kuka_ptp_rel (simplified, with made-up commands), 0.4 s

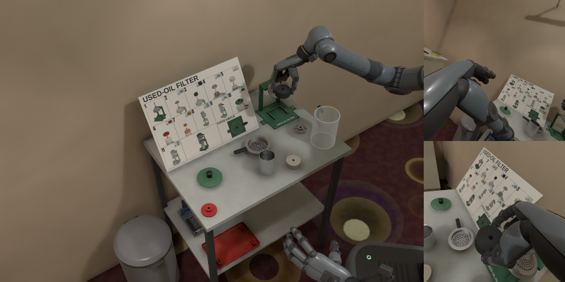R joints 10 44 7 119 47 -84 37, 562 -342 960, 5 30 -95, 98 -19 -1, 29, tips 17 13 123, 26 73 125, 6 45 64, -14 43 57. L joints -31 59 7 112 -19 37 132, 455 296 991, 23 -92 -31, -92 -10 -38, 96, tips 17 13 122, 29 -106 123, 6 -107 125, -18 -107 121. Torso joints 614. Base. Camera 558 924 1978, 15 -69 -71, -99 -16 -6

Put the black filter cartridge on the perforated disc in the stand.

R: PTP_REL {A1 6.14, A2 4.92, A3 5.50, A4 -5.09, A5 0.74, A6 -6.27, A7 4.79}
R: GRIP(13.9)
R: SET_thumb({thumb_x -0.2, thumb_y 6.5, thumb_z -1.1})
R: SET_index({index_x -1.0, index_y -4.4, index_z -1.2})
